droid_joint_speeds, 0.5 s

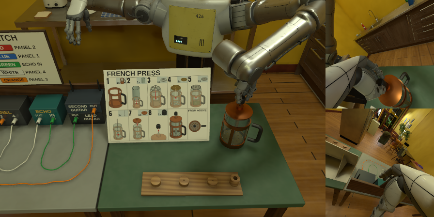R joints -9 89 50 123 -86 94 -150, 382 -413 325, 0 0 -100, 100 0 0, 104, tips 9 -10 133, 25 112 135, 7 113 135, -11 113 131. L joints 112 62 -114 94 -57 106 8, 501 275 227, 1 0 -100, 84 -54 1, 18, tips 16 -34 133, 26 -66 135, 6 -70 135, -11 -47 60. Torso joints 667. Base. Camera 1242 217 803, -71 -23 -67, -30 95 -2

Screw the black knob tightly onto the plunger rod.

[0.00, 0.01, -0.01, 0.00, 0.00, -0.01, 0.01, 0.00, 0.000, 0.000, 0.000, 0.000, 0.000, 0.000, 0.000, 0.000, 0.000, 0.000, 0.000, 0.000, 0.20, 0.02, -0.01, 0.46, -0.67, -0.20, -1.03, 0.97, 0.008, -0.003, 0.000, 0.000, 0.005, -0.002, 0.000, -0.003, 0.002, 0.000, 0.000, 0.000, 0.001, 0.000, 0.000, 0.000]
